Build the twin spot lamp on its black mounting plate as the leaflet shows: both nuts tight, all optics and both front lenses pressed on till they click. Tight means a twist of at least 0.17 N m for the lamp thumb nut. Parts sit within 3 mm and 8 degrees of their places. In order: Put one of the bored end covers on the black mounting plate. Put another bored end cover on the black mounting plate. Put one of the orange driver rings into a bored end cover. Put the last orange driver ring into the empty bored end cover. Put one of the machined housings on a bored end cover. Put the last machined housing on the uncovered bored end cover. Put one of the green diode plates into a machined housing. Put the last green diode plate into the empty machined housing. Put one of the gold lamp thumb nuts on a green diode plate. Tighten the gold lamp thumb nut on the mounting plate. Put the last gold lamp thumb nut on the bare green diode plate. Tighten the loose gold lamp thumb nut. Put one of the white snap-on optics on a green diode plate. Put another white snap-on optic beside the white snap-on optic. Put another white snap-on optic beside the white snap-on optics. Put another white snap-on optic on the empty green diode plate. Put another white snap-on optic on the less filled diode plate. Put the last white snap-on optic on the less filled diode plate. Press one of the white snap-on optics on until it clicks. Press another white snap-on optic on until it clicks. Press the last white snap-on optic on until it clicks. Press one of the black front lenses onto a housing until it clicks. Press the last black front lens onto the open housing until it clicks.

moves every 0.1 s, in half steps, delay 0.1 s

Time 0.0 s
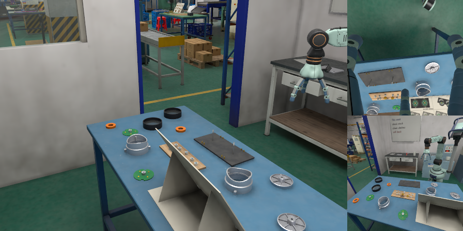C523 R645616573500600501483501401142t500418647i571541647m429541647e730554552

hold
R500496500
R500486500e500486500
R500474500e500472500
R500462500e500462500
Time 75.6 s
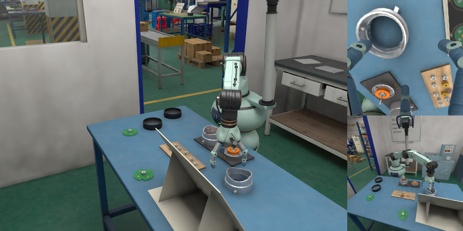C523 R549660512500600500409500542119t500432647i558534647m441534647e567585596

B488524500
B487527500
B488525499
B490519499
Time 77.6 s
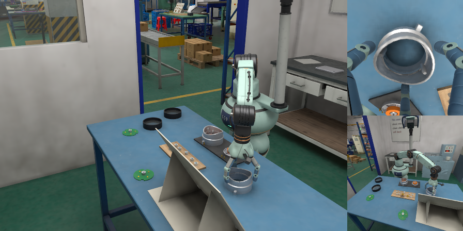C523 R561674506500600500410500543110t500437647i554531647m446531647e578586587

hold
hold
Rt500507500i496498500m504497500
hold
Ri496498500m504497500
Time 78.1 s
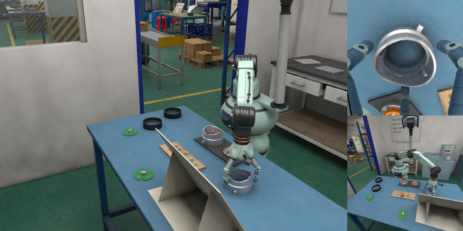C523 R561675506500600500410500543110t500438647i555532647m445532647e578586587

Rt500502500i496498500m505497500
Ri496498500m505498500
Ri496498500m505498500
Rt500502500i496497500m505498500
Rt500503500i496497500m501500500
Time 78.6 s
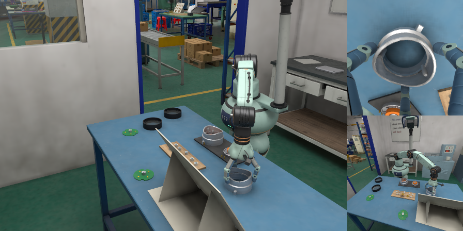C523 R561675506500600500410500543099t500441647i550529647m451528646e578586587

Rt500504500i496497500
Rt500504500i500500499
Ri494496500m508495500
Rt500513499i482490498m520488498
Rt500522498i471483495m530482494
Rt500524497i469483493m531482493
R500498500
R500488500
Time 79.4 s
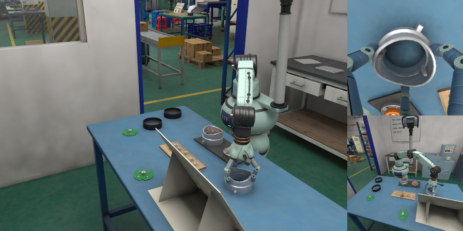C523 R561675506500600500410500543092t500445647i546526646m453527646e578586587

R501474502
R501452506500506500500
R503430514500514500500
R505416534500520500500
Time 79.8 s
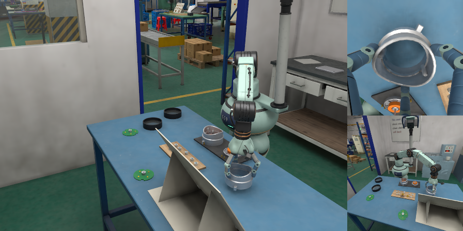C523 R561665507500600500412500547092t500445646i546526646m453527646e579579589

R510416556500524500500
R513440582500524500500
R518468602502524499500
R518488611502526499500
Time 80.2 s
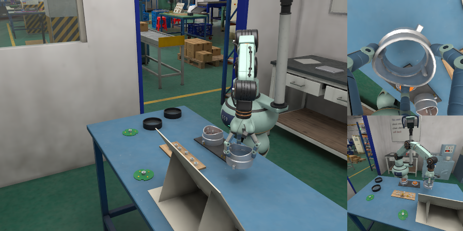C523 R563653521500600499420500560092t500445646i546526646m453527646e580560598

R518494611502526499500
R519496613502526499500
R518498611502524499500
R520498610503524501500
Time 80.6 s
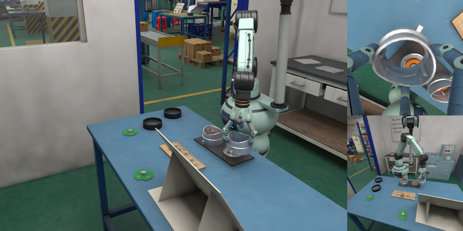C523 R567653545500600499433501575092t500445646i546526646m453527646e581542614

R518498607503524501500
R517498596502522499500
R514498584502518499500
R512498567502514499500
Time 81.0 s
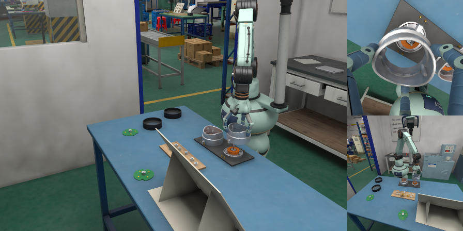C523 R571653567500600499447501585092t500445646i546526646m453527646e583531628

R508498548502512499500
R505498525
hold
R500498500
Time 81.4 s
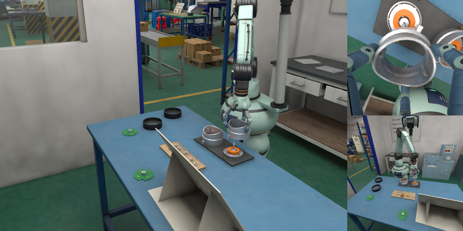C523 R573653575500600499453501588092t500445646i546526646m453527646e584527635

hold
R499498498
R492498486
R485498472
R479500461
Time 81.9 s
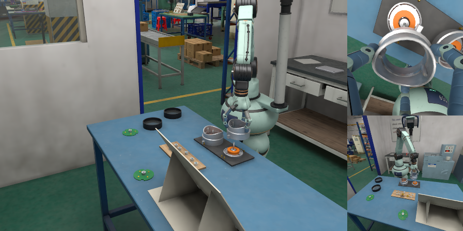C523 R572653574500600500453501588092t500445646i546526646m453527646e584527634

R477500458
R478502464
R483504473
R490506482
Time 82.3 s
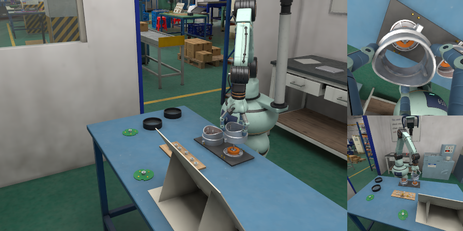C523 R567653566500600500453500588092t500445646i546526646m453527646e582531628

R495512491
R499530498
R500544500
R500552500
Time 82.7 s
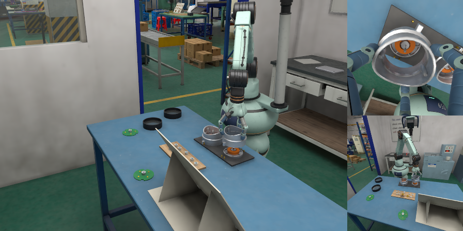C523 R566657563500600500453500588092t500445646i546526646m453527646e580534625

R500550500
R501538502500502500500
R501522502
R500514500
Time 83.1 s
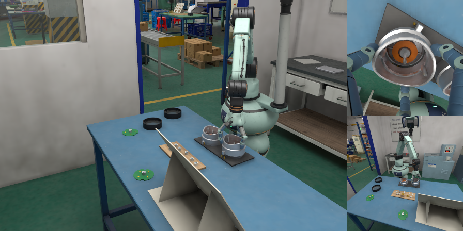C523 R566668563500600500453500588092t500445646i546526646m453527646e579539618

R500514500
R500512500
R500508500
hold
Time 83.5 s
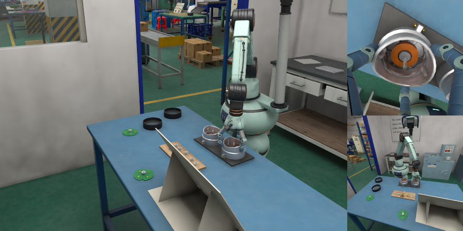C523 R566671563500600500454500589092t500445646i546526646m453527646e578540617

hold
R500502500t500517498i477488496m524486496
Rt500506500i492496500m508495500
Rt500499500i501500500m499501500
Rt500497500i503502500m497502500
Rt500495500i504502500m496502500
Rt500487500i513507500m489506500
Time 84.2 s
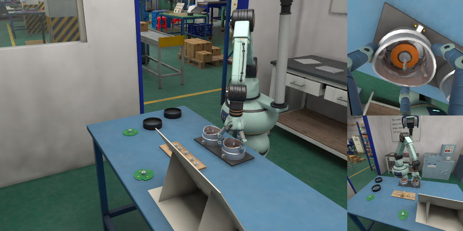C523 R566672563500600500453500589097t500442646i548528646m451529646e578541616

Rt500489500i511506500
Rt500494500i508504500m493504500
Ri502501500m498501500
hold
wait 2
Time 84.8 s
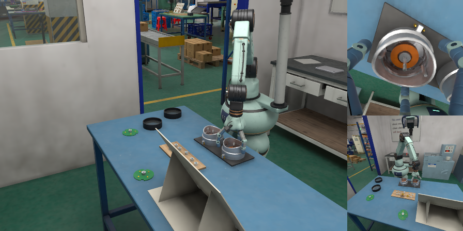C523 R566672563500600500453500589119t500433647i559534647m441534647e578541616

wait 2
R500498500
R500490500
R500480500
R500468500
R500462500
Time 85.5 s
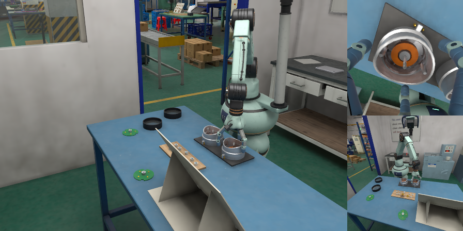C523 R566670563500600500453500589119t500433647i559534647m441534647e578540617

R500468500
R500478500
R500488500
hold
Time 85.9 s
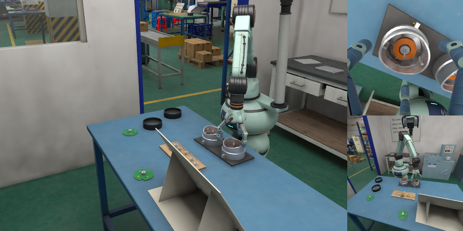C523 R566663564500600500453500589119t500433647i559534647m441534647e579536621

hold
hold
R475496512500496500500t500513500i490495500m510494500
R447490527500494500500
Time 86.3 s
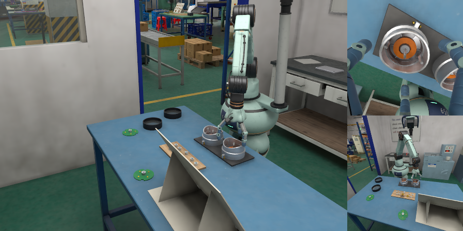C523 R565663564500600500453500588119t500433647i559534647m441534647e579536621

R423484538500492500500i490495500m510494500
R408482544500490500500t500505500i490494500m510494500
R399482549500488500500i490494500m510494500
R396486551501488502500t500503500i490494500m510494500
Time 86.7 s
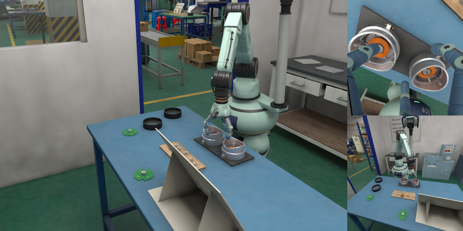C523 R545659574501600500446501584088t500446647i544526647m456525647e571534629

R396488551501488502500t500506500i490494500m510494500
R396490551501488502500t500508500i490494500m511494500
R396494551501488502500t500511500i490494500m511494500
R393498550501490502500t500512500i489494500m511494500
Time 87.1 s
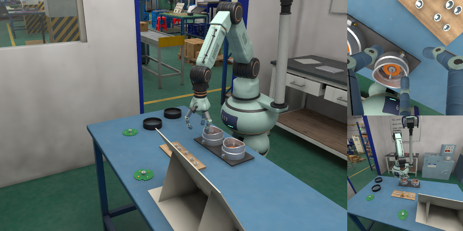C523 R525657584501600500440500580068t500453647i534520647m466519647e565534634

R393500550501490502500t500512500i489494500m511494500
R394500552501488502500t500512500i490494500m509495500
R396500551499488503500t500512500i495497500m505497500
R396500551498488501500t500507500i498499499m502499499
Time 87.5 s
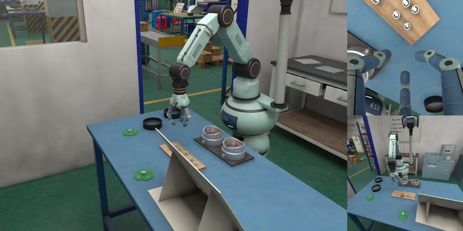C523 R499656597500600500432500574038t500469647i522513647m478513647e552538639

R396500551500488500500t500506498i491495496m509495496
R395500549501488502500t500505500i499499500m501499500
R393500550501488502500t500507498i492495497m508495497
R394500552501490502500t500514494i485491492m515491492
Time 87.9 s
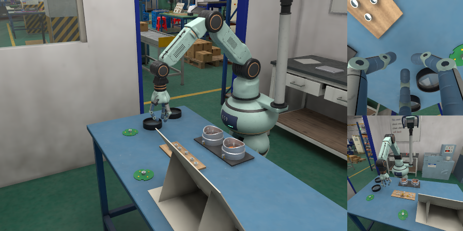C523 R479656607501600500427501568027t500476646i518510645m482510645e543544642

R392502553501490502500t500502499i498498499m502499499
R395504549499488503500t500497502i507504503m493504503
R396512548499488503500
R403524547501488502500
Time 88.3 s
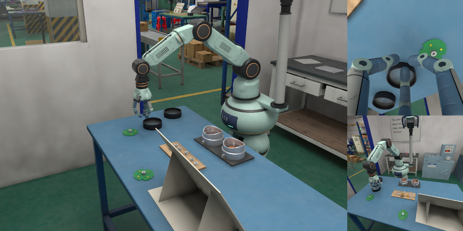C523 R456657618501600500421501561021t500479645i515509644m485509644e530555646

R421544539501490502500
R442560527499492503500
R461558517499494503500t500499500
R476544511501494502500
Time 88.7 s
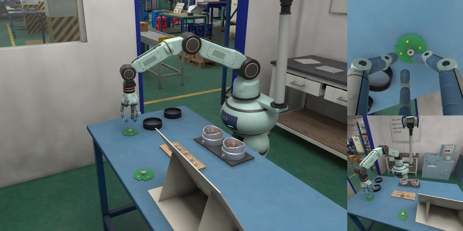C523 R440667626501600500417501556030t500477646i520511646m480511646e519571649

R489524504
R496510502
hold
hold
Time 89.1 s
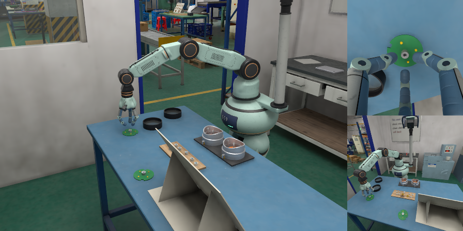C523 R438672627500600500416500554030t500477646i520511646m480511646e516578649

R500518504500502500500
R501538511
R501544511500502500500
R500540509
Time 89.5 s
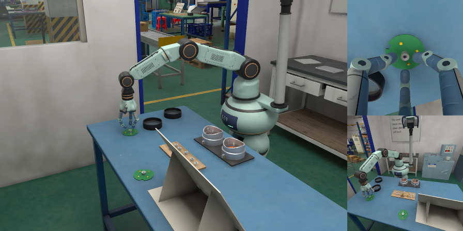C523 R438678629500600500416500555030t500477646i520511646m480511646e515580650

R500534504
R500524500
R502512499
hold
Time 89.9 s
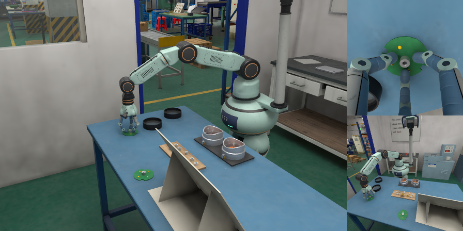C523 R438683629500600500417500555030t500477646i520511646m480511646e514583650

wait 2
Rt500504500i497498500m504498500
hold
Rt500504500
Rt500504500i496498500m504498500
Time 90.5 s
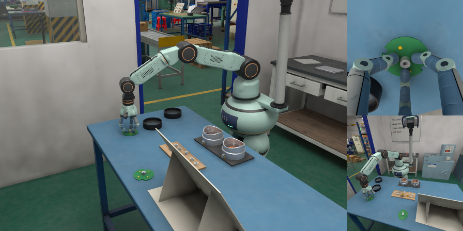C523 R438683629500600500417500555024t500480646i518510646m483510646e514583650

Rt500504500m504498500
Rt500504500i497498500m504498500
Rt500504500i496498500m504498500
Rt500504500m504498500
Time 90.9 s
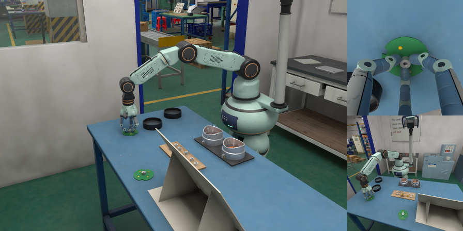C523 R438683629500600500417500555015t500484647i514508646m487508647e514583650

Rt500501500i499500500m501499500
Rt500506497i493496496m508495496
Rt500511493i486492491m515491490
Rt500515492i482489488m519489487
R500494500m518490488
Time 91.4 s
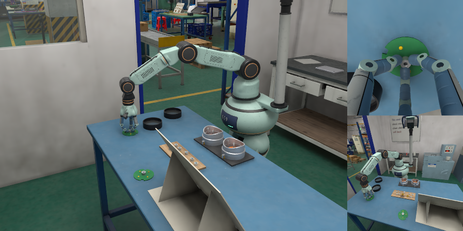C523 R438683629500600500417500555012t500486646i513507646m488507646e514583650

R500482500t500513493
R504464500500502500500
R517442498500506500500
R536424494500510500500
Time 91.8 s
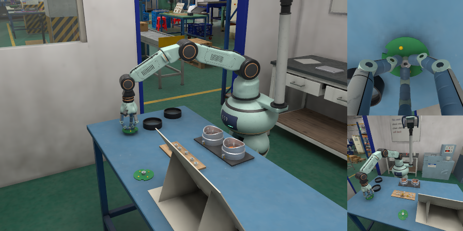C523 R439678629500600500417500556011t500486646i513507646m489506646e515580650

R556416490500512500500
R579428486499512498500
R601454481499514498500
R613480481501514497500
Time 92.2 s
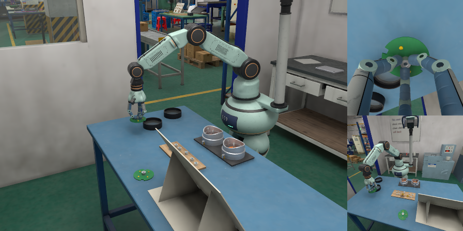C523 R453662627499600500422500563011t500486646i513507646m489506646e524560650

R619492480502514499500
R619498480502514499500
R619500480501512497500
R618500478499512498500
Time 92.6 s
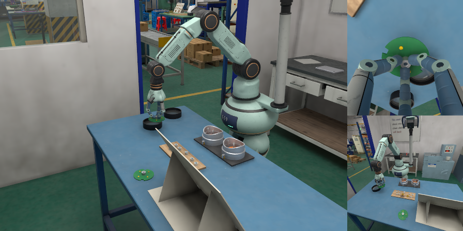C523 R478660622499600500429499571011t500486646i513507646m489506646e539544649

R618500478499514498500
R619500480501514497500
R617500481501514497500
R619498480501514497500
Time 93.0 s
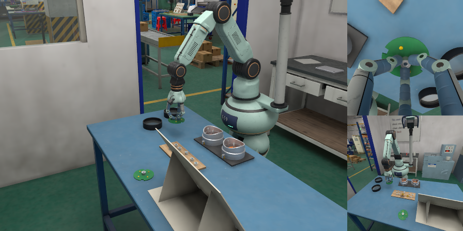C523 R504661617499600500437499578011t500486646i513507646m489506646e553534648

R619498480499512498500
R615500480499512498500
R615500480501514497500
R608500481501512497500
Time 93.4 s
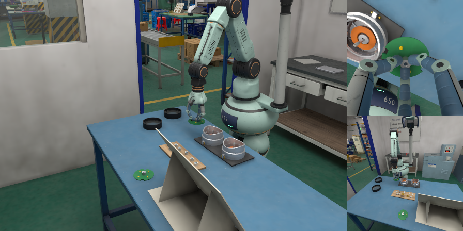C523 R530660613499600500445500583011t500486646i513507646m489506646e565527648

R598500483499510498500
R581500485499510498500
R562500488499508498500
R539500492
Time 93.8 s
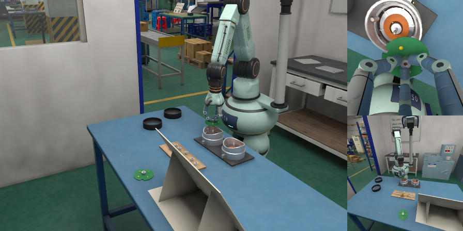C523 R550660609499600500452500588011t500486646i513507646m489506646e575524648

R518500495
R504500498
hold
hold
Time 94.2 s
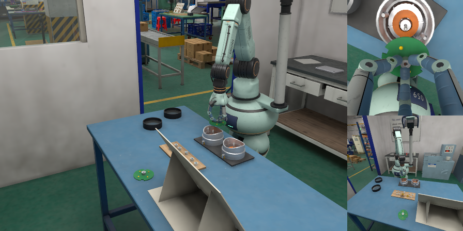C523 R553660608500600500452500588011t500486646i513507646m489506646e577523648

R492498486
R483500473
R478502464500498500500
R476502461
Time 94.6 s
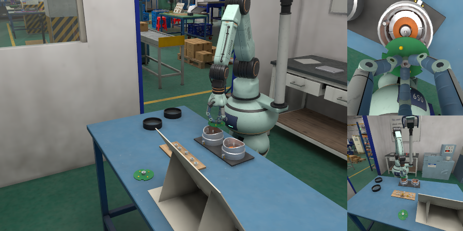C523 R551661605500600500452500588011t500486646i513507646m489506646e576524646

R478502464500498500500
R483504473500498500500
R491504484
R496506493m518492489
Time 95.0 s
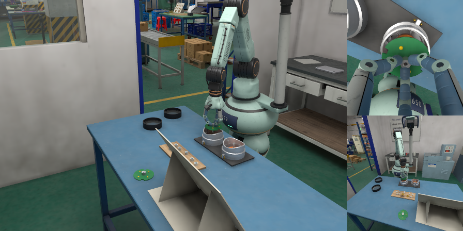C523 R547661598500600500451500587011t500486646i513507646m489506646e573527641

R498510496
R499512498
R500514500
R500520500
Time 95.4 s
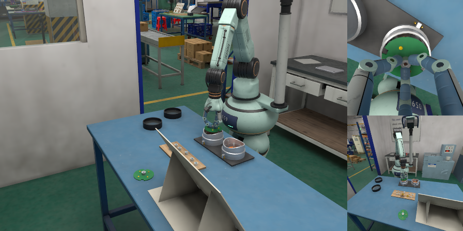C523 R546664597500600500451500587011t500486646i513507646m489507646e572528639

R500530500
R500536500
R500530500
R500518500
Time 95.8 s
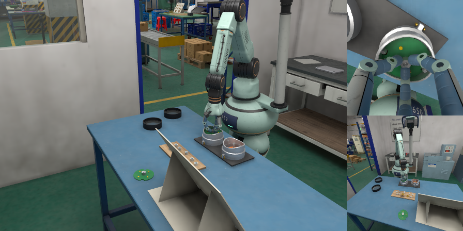C523 R547670597500600500451500587011t500487645i513507646m489507646e569531635

R500508500
hold
hold
Rt500509495i486493492m513493492
Rt500503499i495498498m505497498
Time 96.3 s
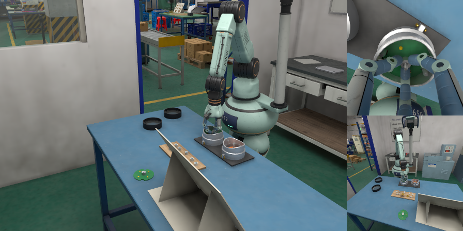C523 R547672597500600500451500587011t500486646i513507646m489507646e568533633

Rt500499500i501500500m499501500
Rt500497500i503501500m498502500
Rt500495500i504502500m496503500
Rt500490500i508505500m491505500
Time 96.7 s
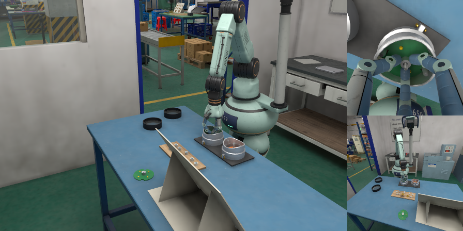C523 R547672597500600500451500587016t500484646i515508646m487508646e568532633

hold
Rt500495500i505503500
Ri502501501
Rt500500501
Ri502501501m497501501
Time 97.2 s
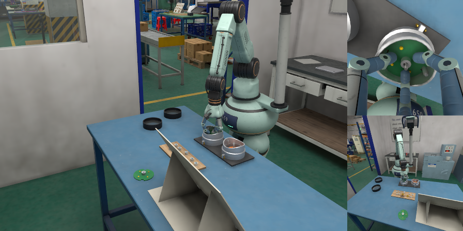C523 R547672597500600500451500587032t500475647i521512646m480512646e568532633

hold
R498500501m497502501
R498492501i502502501m497502501
R500482500
R500470500m499500501
R493464499i499500500m501500500
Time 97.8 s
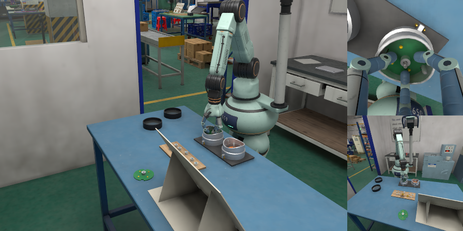C523 R546670597500600500451500587035t500475647i522513647m477513647e569531635

R462466498500504500500
R425472496500510500500
R398478493500512500500
R385480490500514500500m501499500
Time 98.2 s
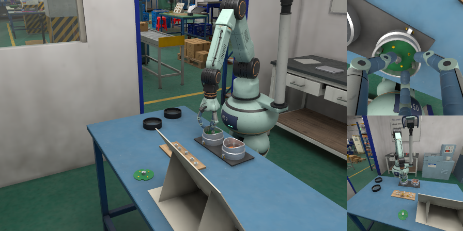C523 R538662597500600500454500589034t500475647i522513647m478513647e568530639

R382484492501514502500
R380488493501514502500
R377494493501514502500
R377498493500514500500
